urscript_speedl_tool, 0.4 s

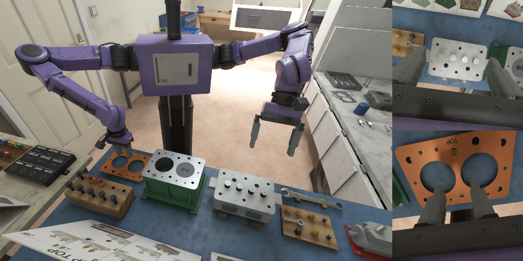R -297 610 542, -1 100 0, -97 -1 26, 40. L 226 362 359, -13 89 -44, -96 0 27, 94. Base. Camera 701, 2 65 76, 100 -3 0

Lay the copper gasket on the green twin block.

speedl(in_tool([-0.002, -0.001, 0.016, 0.00, -0.01, 0.00]), a=5) # right
rq_move(147) # right
speedl(in_tool([0.000, 0.000, 0.000, 0.00, 0.00, 0.00]), a=5) # left
rq_move(0) # left
set_base([0.000, 0.000, 0.000])
